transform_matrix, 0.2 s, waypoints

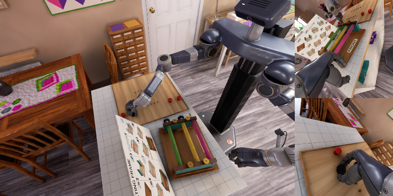R 686 -216 881, 0 0 -100, 44 -90 0, 32, tips 14 21 125, 24 69 126, 6 68 126, -10 40 66, -21 39 60. L 384 362 962, 0 0 -100, -64 77 0, 32, tips 15 -23 124, 24 -70 125, 6 -70 125, -10 -40 66, -21 -39 59. Base. Camera 805 379 1715, -25 -60 -76, -87 49 -10
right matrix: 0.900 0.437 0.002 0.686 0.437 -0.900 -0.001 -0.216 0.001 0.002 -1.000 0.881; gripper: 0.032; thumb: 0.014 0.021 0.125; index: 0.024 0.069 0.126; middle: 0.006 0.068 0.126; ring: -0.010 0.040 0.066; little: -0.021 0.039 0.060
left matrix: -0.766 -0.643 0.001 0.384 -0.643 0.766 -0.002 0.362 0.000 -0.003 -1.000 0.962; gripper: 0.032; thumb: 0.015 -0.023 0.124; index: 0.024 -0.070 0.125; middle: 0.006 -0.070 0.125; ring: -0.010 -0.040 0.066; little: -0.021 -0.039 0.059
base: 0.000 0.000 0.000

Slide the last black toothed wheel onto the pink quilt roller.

right matrix: 0.900 0.436 0.000 0.685 0.436 -0.900 -0.002 -0.217 -0.001 0.001 -1.000 0.879; gripper: 0.017; thumb: 0.016 0.030 0.123; index: 0.023 0.066 0.125; middle: 0.006 0.066 0.124; ring: -0.010 0.040 0.065; little: -0.021 0.039 0.059
left matrix: -0.766 -0.643 0.001 0.384 -0.643 0.766 -0.002 0.362 0.001 -0.002 -1.000 0.962; thumb: 0.016 -0.023 0.124; index: 0.024 -0.070 0.126; ring: -0.010 -0.040 0.067
